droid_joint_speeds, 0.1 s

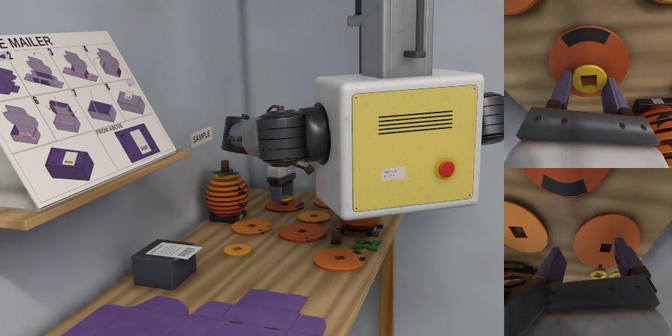R joints 70 12 -75 65 67 -91 -21, 625 -54 64, 1 0 -100, 95 -32 1, 80. L joints 82 7 -104 46 94 -74 -100, 672 77 41, 0 0 -100, -65 76 0, 51. Torso joints 284. Base. Camera -1103 532 592, 95 -19 -24, -21 -98 -5

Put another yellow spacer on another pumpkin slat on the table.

[0.00, 0.01, 0.00, 0.01, 0.00, 0.00, 0.01, 0.15, -0.09, -0.06, 0.02, -0.14, -0.02, 0.03, -0.07, 0.30, 0.000, 0.000, 0.000, 0.00]
